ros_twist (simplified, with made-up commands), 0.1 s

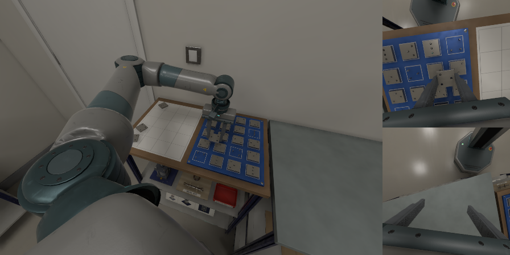R 519 -344 251, 0 0 -100, 0 100 0, 128. L 523 294 65, 0 1 -100, -43 90 0, 50. Base. Head 44 44. Camera 114 57 578, 51 49 -70, 69 -72 0

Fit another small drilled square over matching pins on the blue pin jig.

right_twist: {linear: {x: 0.000, y: 0.000, z: 0.000}, angular: {x: 0.00, y: 0.00, z: 0.00}}
right_gripper: {position: 0.128}
left_twist: {linear: {x: 0.062, y: -0.217, z: -0.022}, angular: {x: 0.00, y: 0.00, z: 0.00}}
left_gripper: {position: 0.040}
cmd_vel: {linear: {x: 0.000, y: 0.000}, angular: {z: 0.00}}
head: {pan: 0.00, tilt: 0.00}
